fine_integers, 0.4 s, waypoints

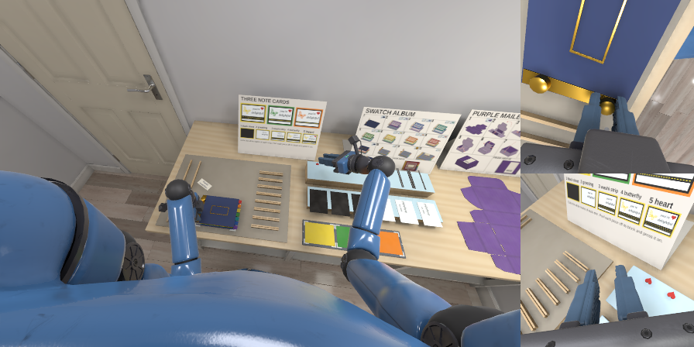R 630 -151 197, 46 67 -58, 78 -62 -10, 22. L 332 332 61, 0 0 -100, -97 -25 0, 19. Base. Head 11 57. Camera 99 14 843, 53 11 -84, 20 -98 0
62996,-15120,19683,-22188,-10038,-10779,2232,33242,33234,6108,24775,-19279,-46,1914,0,0,0,1994,9992

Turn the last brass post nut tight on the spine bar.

62979,-15129,19694,-22187,-10039,-10783,2232,33255,33236,6182,14685,-27836,4,2914,2,-9,-2,1981,9994
